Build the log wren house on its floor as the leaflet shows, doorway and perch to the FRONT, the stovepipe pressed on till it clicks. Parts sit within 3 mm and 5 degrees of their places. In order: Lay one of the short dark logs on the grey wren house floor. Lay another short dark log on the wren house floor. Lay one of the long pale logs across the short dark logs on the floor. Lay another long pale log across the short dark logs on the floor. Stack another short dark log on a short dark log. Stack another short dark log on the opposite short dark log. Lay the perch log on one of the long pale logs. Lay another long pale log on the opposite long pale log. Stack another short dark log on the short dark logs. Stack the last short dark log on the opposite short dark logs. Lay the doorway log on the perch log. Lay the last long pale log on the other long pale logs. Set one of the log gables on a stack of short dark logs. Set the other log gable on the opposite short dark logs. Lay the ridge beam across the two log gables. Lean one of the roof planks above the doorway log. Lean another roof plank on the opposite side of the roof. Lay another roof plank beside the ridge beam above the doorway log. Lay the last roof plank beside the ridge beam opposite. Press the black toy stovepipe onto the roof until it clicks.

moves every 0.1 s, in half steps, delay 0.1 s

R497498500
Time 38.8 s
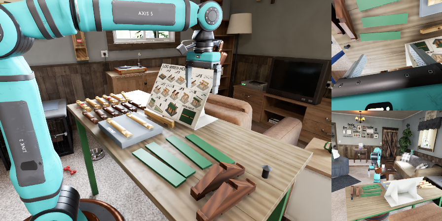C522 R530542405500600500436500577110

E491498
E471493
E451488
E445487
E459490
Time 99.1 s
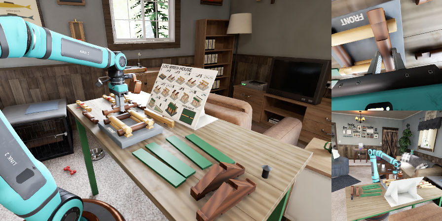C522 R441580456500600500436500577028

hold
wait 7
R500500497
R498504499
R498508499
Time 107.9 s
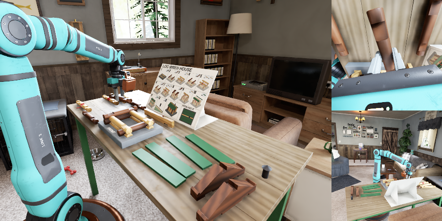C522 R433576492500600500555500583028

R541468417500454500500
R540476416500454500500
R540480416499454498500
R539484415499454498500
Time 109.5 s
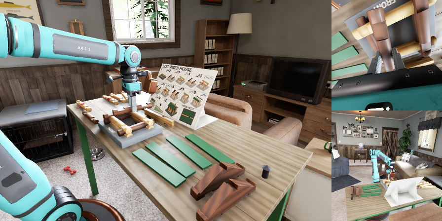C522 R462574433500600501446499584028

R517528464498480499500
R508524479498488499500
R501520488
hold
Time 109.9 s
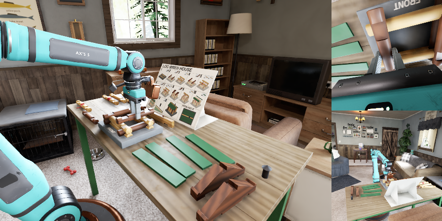C522 R465578427499600500437500577028

R498504499
hold
hold
hold
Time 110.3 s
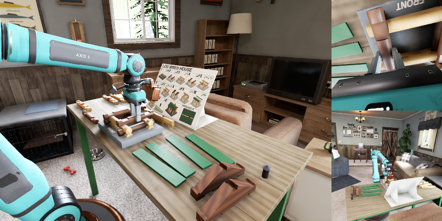C522 R465580427500600500436500577028

hold
hold
R497496500
hold
R497498500
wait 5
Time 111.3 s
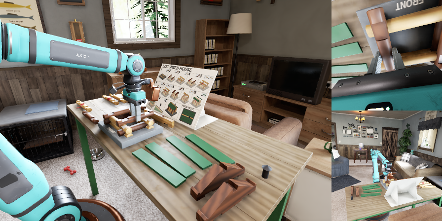C522 R465580427500600500436500577028

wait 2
R500502500
R500506500
R498510499
R497510497
R497510497
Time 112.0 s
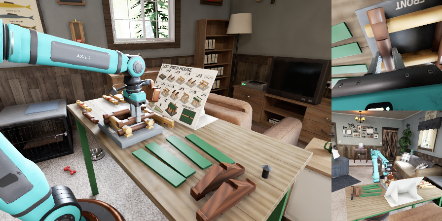C522 R465582427500600500436500577028

R498512499
R500512500
R500512500
R498510499
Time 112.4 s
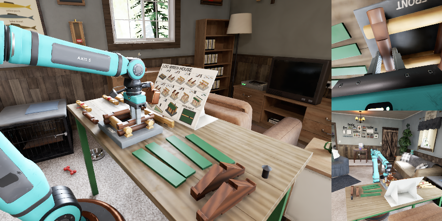C522 R465584427500600500436500577028

R498508499
hold
R498498499
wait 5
R498498499500500500515
hold
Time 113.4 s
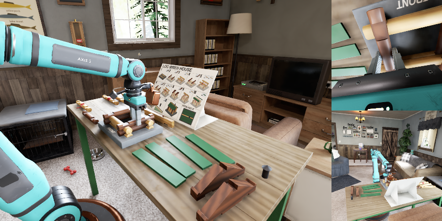C522 R465585427500600500436500577036

hold
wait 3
R498480499
R496462502
R479444516501490498500
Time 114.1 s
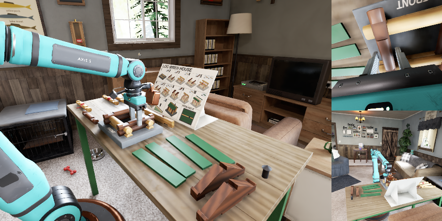C522 R465583427499600500436500577043

R457442537501480498500
R432452561500468500500
R417468575500462500504
R408484584500458500500
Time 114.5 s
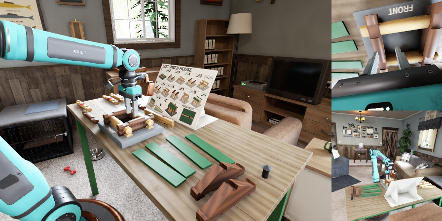C522 R457574435500600500426500568043

R404492588501456502500
R403498587501456502500
R404502588501456502500
R404504587501456502500
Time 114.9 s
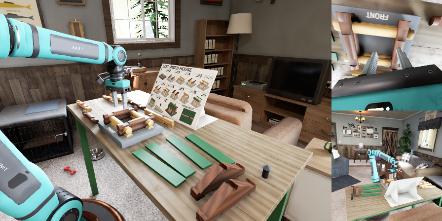C522 R440573451501600500411501545047

R403506587501456502500
R402508586501456502500
R403510588501456502500
R403512588500456502500
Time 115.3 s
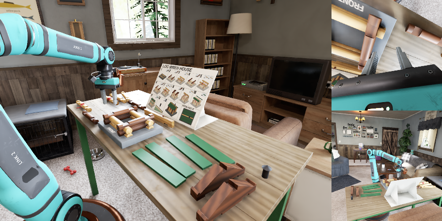C522 R423574466501600500402501519047

R404514588500456502500
R405514586502456502500
R405516588502454502500
R405516587502456502500
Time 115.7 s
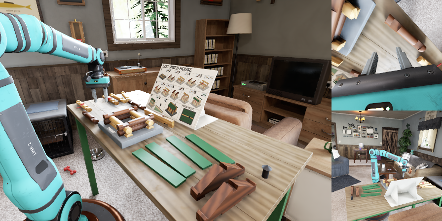C522 R406577482501600500400501491047

R404518587500456502500
R406520585502456502500
R405524584501456502500
R407524584501456503500
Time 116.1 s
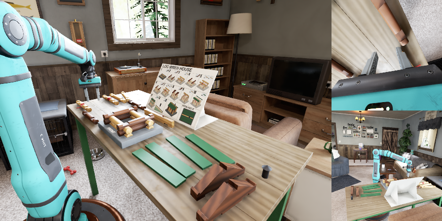C522 R389580498501600500407501464047

R407526584499458502500
R416530576499460502500
R428532566502466501500
R448530547502476501500
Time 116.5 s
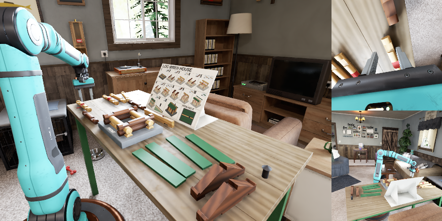C522 R373585513501600499419500441047

R467528530502484501500
R483520514
R493512505
R499504499
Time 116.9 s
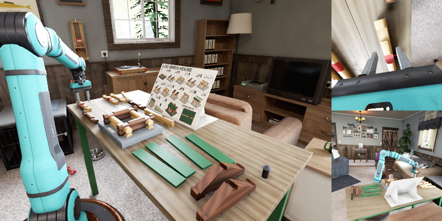C522 R367590519500600500425500434047

hold
hold
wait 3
R501496496
hold
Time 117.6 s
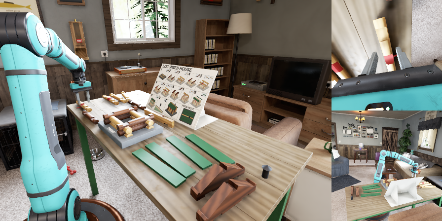C522 R367591518500600500425500434047

hold
hold
R501514499
R501532499
R501544499
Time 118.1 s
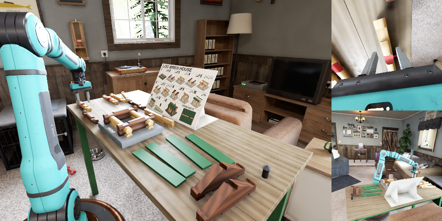C522 R367592518500600500425500434047

R501540499
R500526497
R499512499
hold
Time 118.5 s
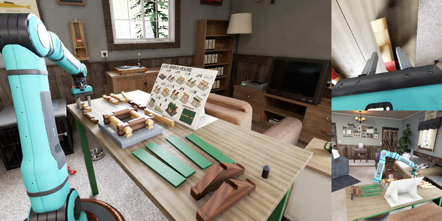C522 R368599518500600500425500434047

hold
R500498497500500500479
hold
hold
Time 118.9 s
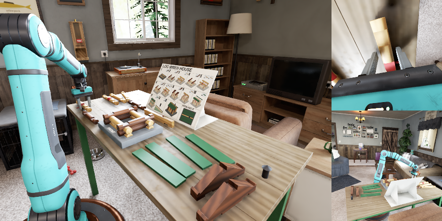C522 R367599518500600500425500434032

hold
hold
R501496499500500500497
hold
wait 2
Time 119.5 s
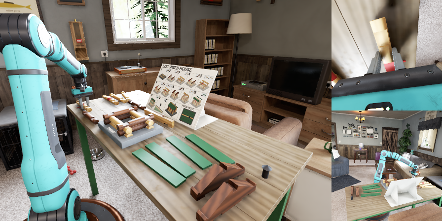C522 R368599519500600500425500434028

R500480497
R504460493
R520440475
R538432454
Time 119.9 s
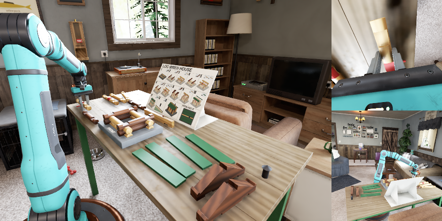C522 R369594517500600500425500434028

R557436430
R569444417
R577454408500502500500
R581460406
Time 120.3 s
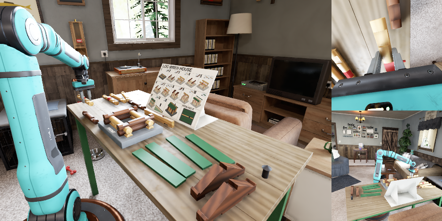C522 R378585506500600500425500434028

R582466404
R581470404
R581474404
R581476404
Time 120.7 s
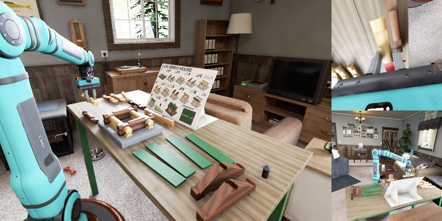C522 R393579489499600500425500434028

R583478402498502499500
R583480402
R585482402
R583482403
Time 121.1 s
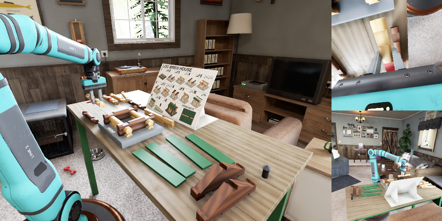C522 R410575470499600500424499435028

R583484403501502498500
R583486403
R584490401
R585492402
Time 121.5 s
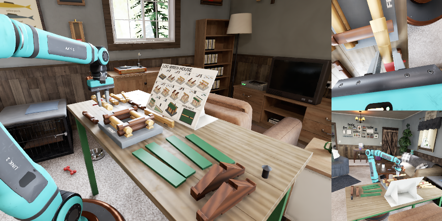C522 R423573454499600501423500436028

R584494403
R583496405497502497500
R576502410
R568506422
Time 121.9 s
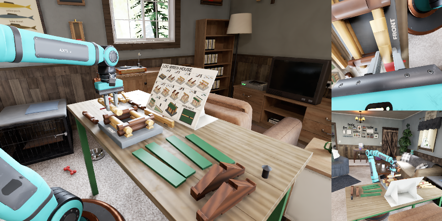C522 R440573435499600501423500436028

R553510440
R537514458
R520518475
R509516489
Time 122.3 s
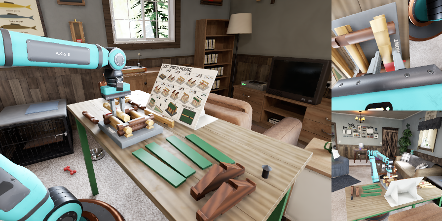C522 R448575426499600500423500436028

R503510497
hold
hold
hold
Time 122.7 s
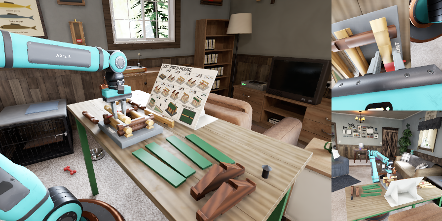C522 R448577426500600500423500436028

hold
hold
R497498500
R497500500
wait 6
R500500500
R500502500
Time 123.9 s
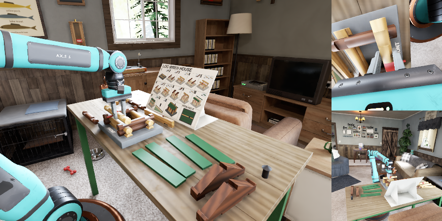C522 R448577426500600500423500436028

R500506500
R500508500
R500510500
R498510499
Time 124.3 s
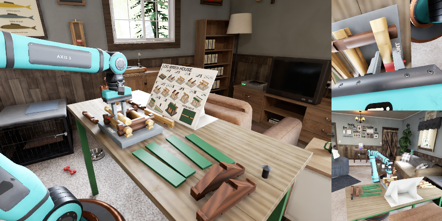C522 R448579426500600500423500436028

R498510499
R498510499
R500510500
R500512500
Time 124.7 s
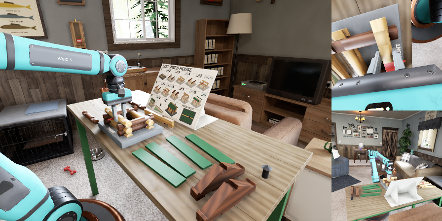C522 R448581426500600500423500436028

R498510499
hold
R498498499
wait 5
R498498499500500500514
